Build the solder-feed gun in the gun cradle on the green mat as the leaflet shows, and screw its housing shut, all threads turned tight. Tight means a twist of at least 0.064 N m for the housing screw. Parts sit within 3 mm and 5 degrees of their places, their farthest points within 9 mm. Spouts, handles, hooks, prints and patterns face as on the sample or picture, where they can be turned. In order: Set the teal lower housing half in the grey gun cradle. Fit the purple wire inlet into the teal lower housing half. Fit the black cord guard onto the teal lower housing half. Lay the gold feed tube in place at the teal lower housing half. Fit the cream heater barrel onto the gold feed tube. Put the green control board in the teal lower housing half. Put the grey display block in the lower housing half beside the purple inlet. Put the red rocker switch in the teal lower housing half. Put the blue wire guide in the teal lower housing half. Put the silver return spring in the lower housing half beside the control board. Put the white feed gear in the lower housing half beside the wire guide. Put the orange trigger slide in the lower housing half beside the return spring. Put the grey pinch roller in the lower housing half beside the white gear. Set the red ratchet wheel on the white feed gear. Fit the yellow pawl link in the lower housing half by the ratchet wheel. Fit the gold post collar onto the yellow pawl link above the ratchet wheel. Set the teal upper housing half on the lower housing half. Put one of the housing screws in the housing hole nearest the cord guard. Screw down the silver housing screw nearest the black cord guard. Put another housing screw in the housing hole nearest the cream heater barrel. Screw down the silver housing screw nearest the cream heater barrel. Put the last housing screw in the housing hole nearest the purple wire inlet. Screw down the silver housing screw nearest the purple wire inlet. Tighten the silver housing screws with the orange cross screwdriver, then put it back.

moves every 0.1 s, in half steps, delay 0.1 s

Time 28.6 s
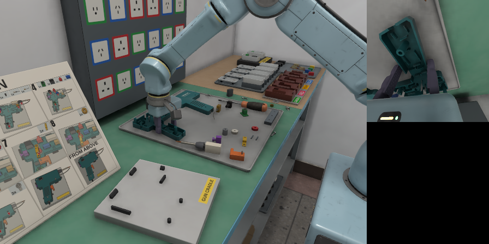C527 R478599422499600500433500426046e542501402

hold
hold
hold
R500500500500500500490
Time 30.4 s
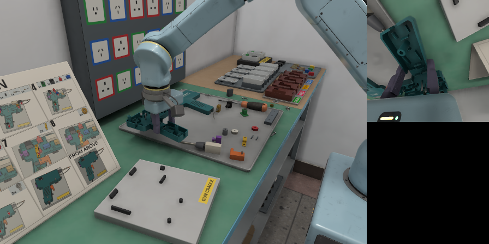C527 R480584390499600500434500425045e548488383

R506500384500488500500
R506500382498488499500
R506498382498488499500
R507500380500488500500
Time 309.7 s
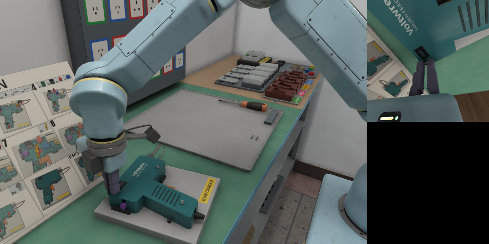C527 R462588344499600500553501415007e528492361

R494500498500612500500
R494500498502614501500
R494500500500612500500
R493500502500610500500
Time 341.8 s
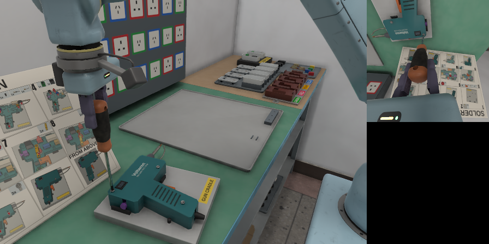C527 R459550341500600500470500404029e537482355

R497504505500540500500
R497504505500540500500
R501500498500486500500
hold
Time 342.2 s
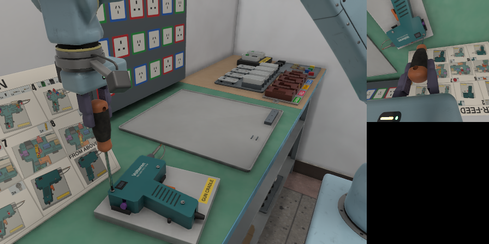C527 R458550342500600500458500409029e537482354

hold
hold
hold
R499506502500516500500
R499510504500528500500
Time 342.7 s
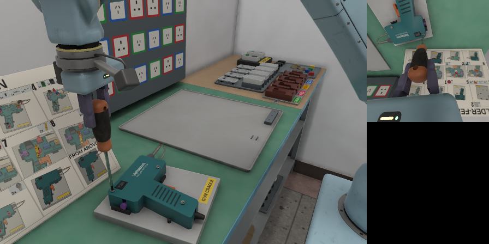C527 R458550342500600500462500408029e537482354

R498510506498526499500
R499510504499520498500
R499512502501512498500
hold
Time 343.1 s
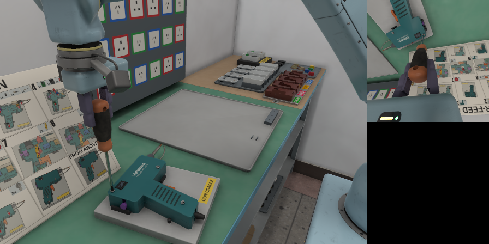C527 R458550342500600500447500415029e537482353

hold
hold
R502510501501494498500
R502508501501488498500
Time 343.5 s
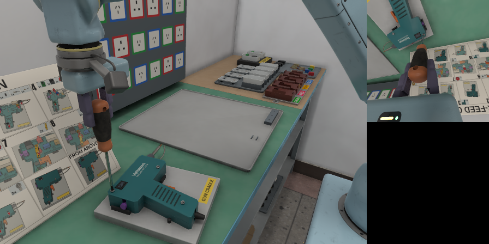C527 R458550342499600500448500415028e537482353

R502504501499490498500
R502502501
R500498500
R502494501
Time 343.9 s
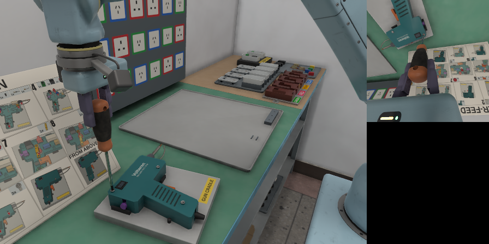C527 R458550342500600500451500413029e537482354

R505482503500498500500
R514472508500492500500
R530474520500466500500
R544486530500436500500
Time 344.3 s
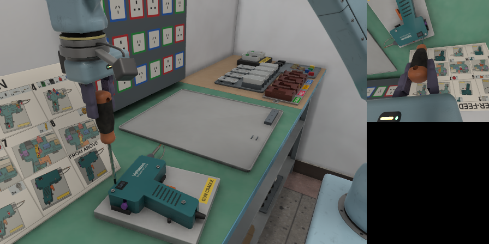C527 R463545345500600500468500405029e541479355

R551492534500420500500
R551496534500414500500
R553500535500410500500
R553504535500410500500
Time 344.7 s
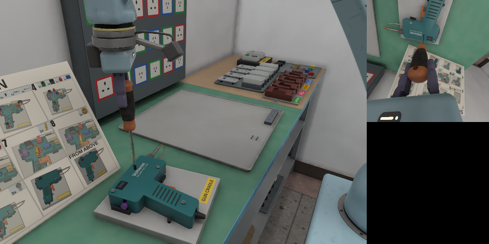C527 R474545353500600500532500405029e551474361

R549508534500414500500
R544514530498422499500
R537520524498446499500
R526522517500474500500
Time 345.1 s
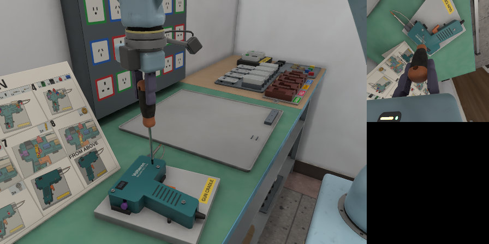C527 R483548359501600500572500431029e559471365

R514514508
R503504503500498500500
hold
hold
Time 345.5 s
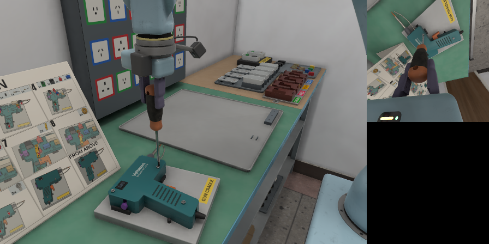C527 R484549360501600500574500432029e560470365

R498502499501500502500
R498502499501502502500
R498504499
R500506500
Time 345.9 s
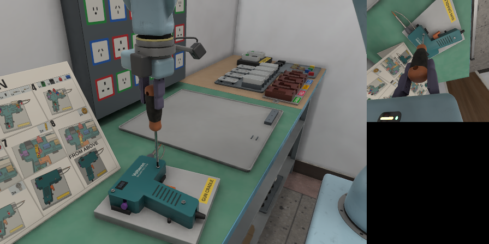C527 R484550360500600501573501432029e560470365

R500506500
hold
hold
R496504499500516500500
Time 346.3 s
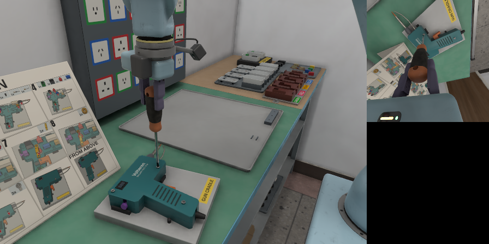C527 R484550360500600501573501432029e560470365

R494504500500532500500
R494504500499538502500
R494504500499538502500
R500500500500496500500
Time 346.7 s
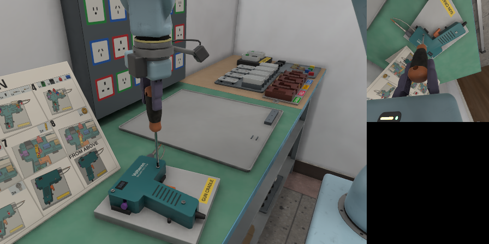C527 R483550359500600501554501416029e559470364

hold
hold
hold
hold
R498504499500516500500
